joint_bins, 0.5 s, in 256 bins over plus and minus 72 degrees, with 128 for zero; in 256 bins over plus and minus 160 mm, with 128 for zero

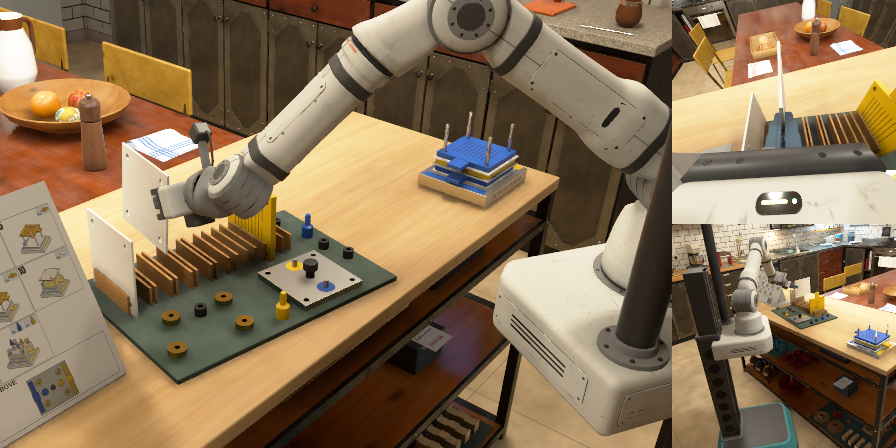R joints -71 51 88 80 -44 -44, 443 642 189, 83 31 -46, 33 -94 -4, 3. Torso joints 550. Base. Camera -692 854 775, 80 -36 -48, -38 -92 5

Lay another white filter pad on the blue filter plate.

145 116 152 86 123 174 0 128 128 128 128
